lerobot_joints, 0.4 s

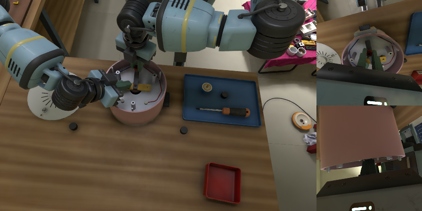R joints 108 43 -108 98 -40 67 81, 387 -117 121, -53 58 -62, -73 -68 -1, 0. L joints 117 -2 -100 104 93 -79 82, 326 -90 146, 0 0 -100, 41 91 0, 16. Torso joints 447. Base. Camera 718 -31 730, -40 4 -92, -7 100 7
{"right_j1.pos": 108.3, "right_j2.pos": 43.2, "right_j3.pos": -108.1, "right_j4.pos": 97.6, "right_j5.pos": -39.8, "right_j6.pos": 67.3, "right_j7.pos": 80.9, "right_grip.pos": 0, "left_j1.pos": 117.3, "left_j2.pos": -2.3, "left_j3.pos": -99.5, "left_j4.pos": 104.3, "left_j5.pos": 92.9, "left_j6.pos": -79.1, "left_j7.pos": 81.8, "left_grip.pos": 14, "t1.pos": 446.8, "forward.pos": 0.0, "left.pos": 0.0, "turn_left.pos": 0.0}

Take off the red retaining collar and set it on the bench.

{"right_j1.pos": 107.9, "right_j2.pos": 42.9, "right_j3.pos": -109.1, "right_j4.pos": 97.6, "right_j5.pos": -41.4, "right_j6.pos": 66.4, "right_j7.pos": 81.3, "right_grip.pos": 0, "left_j1.pos": 119.4, "left_j2.pos": -1.8, "left_j3.pos": -96.5, "left_j4.pos": 104.3, "left_j5.pos": 95.7, "left_j6.pos": -81.6, "left_j7.pos": 81.3, "left_grip.pos": 0, "t1.pos": 445.9, "forward.pos": 0.0, "left.pos": -0.2, "turn_left.pos": 0.0}
